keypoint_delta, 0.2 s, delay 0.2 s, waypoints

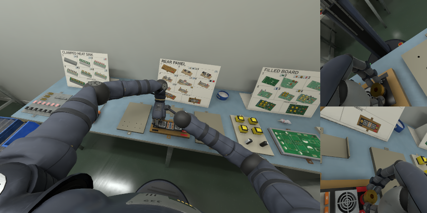R 154 563 336, 0 100 1, 71 -1 71, 21, tips 14 28 124, 24 63 125, 6 65 125, -10 43 56, -22 42 51. L -23 563 367, 0 100 0, 12 0 99, 24, tips 16 -27 124, 24 -65 125, 6 -66 125, -10 -42 56, -22 -42 51. Base. Camera 1426, 0 76 66, 100 0 0

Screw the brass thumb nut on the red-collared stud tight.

R500500501513500478487501514t500497500i500505500m500505500r500500499l501499501 L501500502464501493535501504t500501500i500496500m500497500r500500503l500502504 B500500500
